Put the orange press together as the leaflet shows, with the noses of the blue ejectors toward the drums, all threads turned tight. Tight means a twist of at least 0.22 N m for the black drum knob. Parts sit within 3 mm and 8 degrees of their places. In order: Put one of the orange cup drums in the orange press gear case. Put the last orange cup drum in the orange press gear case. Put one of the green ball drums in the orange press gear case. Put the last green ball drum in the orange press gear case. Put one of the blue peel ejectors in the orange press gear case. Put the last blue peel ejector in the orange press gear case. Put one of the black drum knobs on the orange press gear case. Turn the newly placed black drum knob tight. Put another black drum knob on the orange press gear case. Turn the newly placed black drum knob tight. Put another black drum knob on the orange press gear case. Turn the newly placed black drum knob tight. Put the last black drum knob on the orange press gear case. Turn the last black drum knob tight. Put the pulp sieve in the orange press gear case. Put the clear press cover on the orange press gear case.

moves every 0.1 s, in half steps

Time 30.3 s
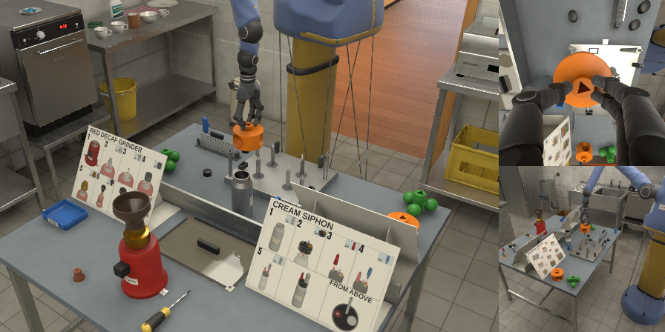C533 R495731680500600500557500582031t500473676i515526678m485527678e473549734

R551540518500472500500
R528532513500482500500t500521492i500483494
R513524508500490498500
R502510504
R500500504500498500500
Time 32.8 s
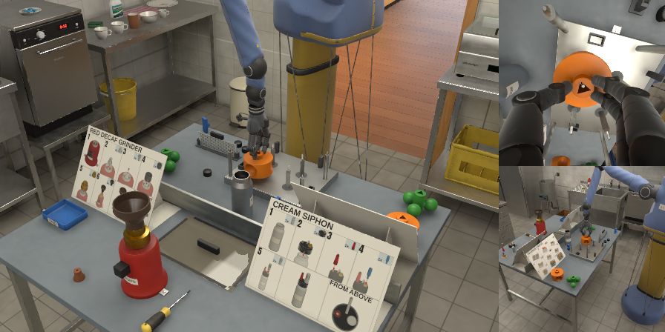C533 R503763681504600500544499590031t500473676i515526678m485527678e468577722

R500528504
R500522504
R500514504
R500504502
hold
hold
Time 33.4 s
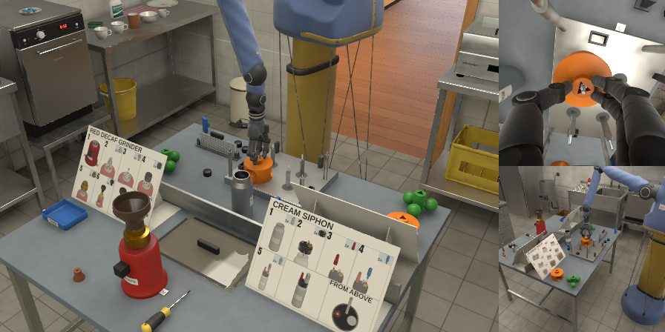C533 R503769681504600499544499590031t500473676i515526678m485527678e467583720

R498498504t500516495i500487496m500486496
Rt500505499i500496499m500495499
R498496502t500499500i500501500m500501500
Rt500498500i500502500m500502500
R500496502t500497500i500503500m500503500
R500490504t500496500i500504500m500504500
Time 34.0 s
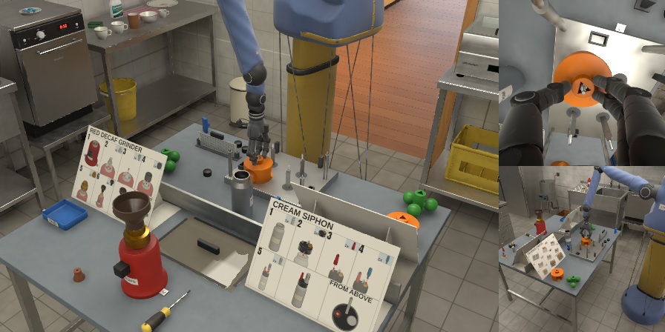C533 R503769681504600499544499590037t500470677i515528678m485530678e467583720

R500472504t500488500i500513500m500512500
R504452500500500498500t500487500i500513500m500512500
R521442489501502488500t500490500
R541444475503504477500
R567452452504506469500
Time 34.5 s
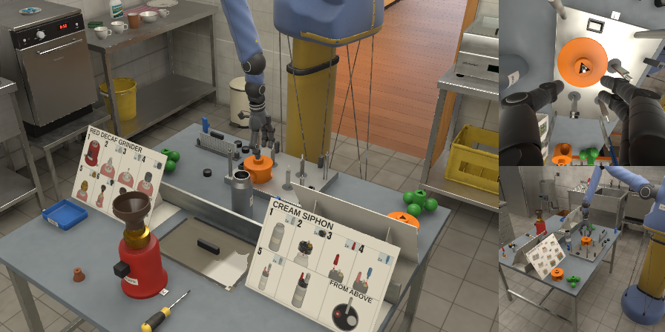C533 R509757677514599500545493589063t500456677i515542678m485542678e468574723

R587462435506508463500
R600470427505508461500
R604474425506508465500
R606476427506508479500
R610474426503508492500
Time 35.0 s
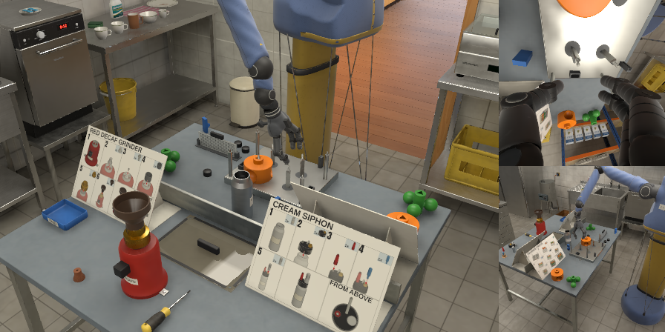C533 R534750659539592504547476585064t500456677i515542678m485543678e465585722

R610476428502508500500
R608480428502508502500
R601488433502506502500
R595492436502506502500
R590498441502506502500
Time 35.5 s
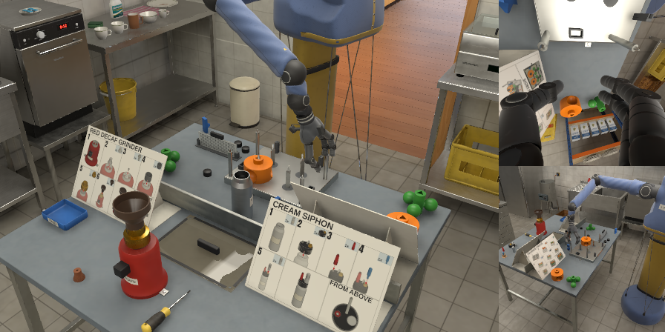C533 R565746637539592504553474580064t500456677i515542678m485543678e468614714

R584502446502506502500
R584506446500506502500e560640463
R590510443500506502500e577628456
R594516440502506502500e595616450
R597522438502506502500
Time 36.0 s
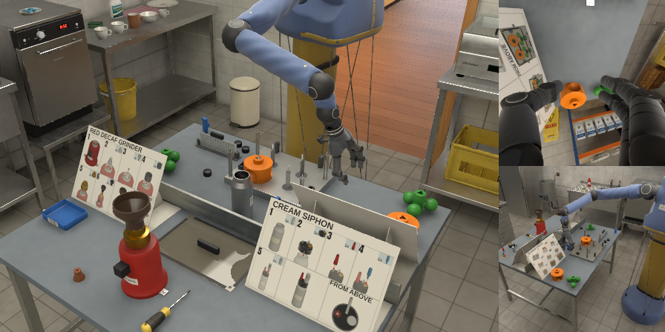C533 R586749623540592504557472577064t500456677i515542678m485543678e484649703

R599524434500508504500
R593524436499508510500
R582520446498506518500
R577516452499506524500
R573516455497506527500
